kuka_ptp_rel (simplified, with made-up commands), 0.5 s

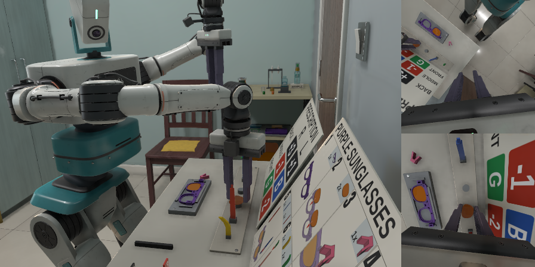R joints 96 18 -100 71 -82 84 -32, 546 -91 30, 0 0 -100, 100 -8 0, 34. L joints 115 41 -76 101 -64 115 -57, 388 191 271, 0 0 -100, -82 57 0, 29. Torso joints 313. Base. Camera 784 -831 438, -39 87 -29, 92 39 -6

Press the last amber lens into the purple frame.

R: PTP_REL {A1 1.02, A2 -0.05, A3 -0.83, A4 -0.04, A5 1.17, A6 -0.16, A7 40.47}
R: GRIP(30.2)
